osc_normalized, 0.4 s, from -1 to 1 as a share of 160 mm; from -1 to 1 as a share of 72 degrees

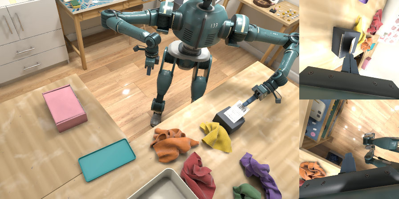R 352 -241 173, 3 0 -100, -100 -5 -3, 0. L 419 307 137, 43 -61 -66, 46 -48 74, 0. Base. Camera 1226 -181 985, -64 -2 -76, -16 98 10

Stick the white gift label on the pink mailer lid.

[0.000, 0.000, 0.000, 0.000, 0.000, 0.000, 1.00, 0.056, -0.174, 0.401, 0.003, 0.001, 0.041, 0.99, 0.000, 0.000, 0.000]
